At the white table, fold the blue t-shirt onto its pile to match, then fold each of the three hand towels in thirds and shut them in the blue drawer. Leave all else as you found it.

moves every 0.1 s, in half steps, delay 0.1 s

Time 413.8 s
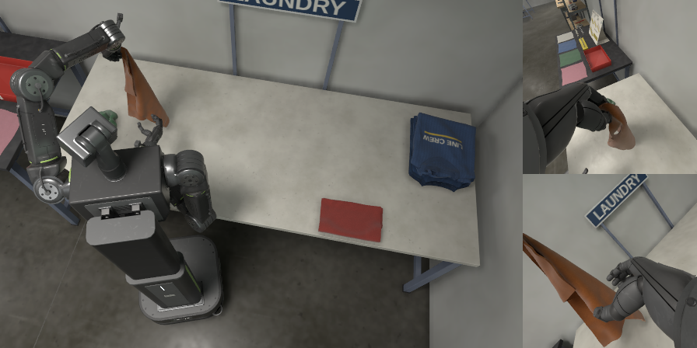C563 R387840485441506581581500559050t512508604i518570605m503570605r490571602l477573592e446860388 L373779521533587538594473480000t511451598i518455605m503456604r489459602l476458592e336729439

hold
hold
hold
hold
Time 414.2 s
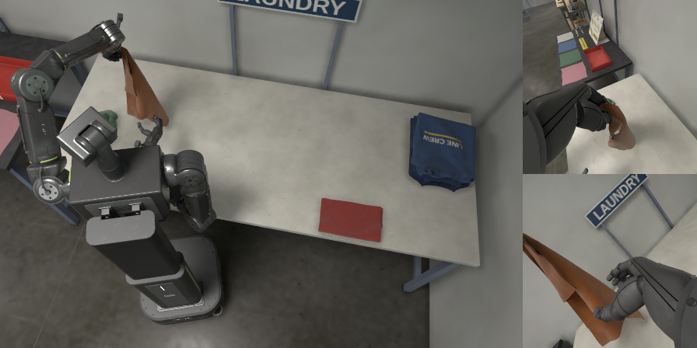C563 R387840485441506581581500559050t512508604i518570605m503570605r490571602l477573592e446860388 L373779521533587538594473480000t511451598i518455605m503456604r489459602l476458592e336729439

hold
hold
hold
hold
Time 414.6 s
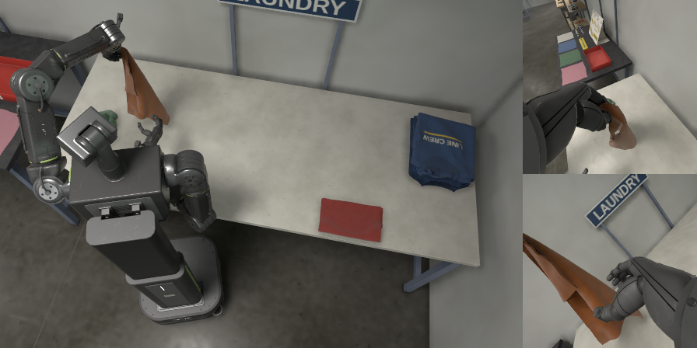C563 R387840485441506581581500559050t512508604i518570605m503570605r490571602l477573592e446860388 L373779521533587538594473480000t511451598i518455605m503456604r489459602l476458592e336729439

hold
hold
hold
hold
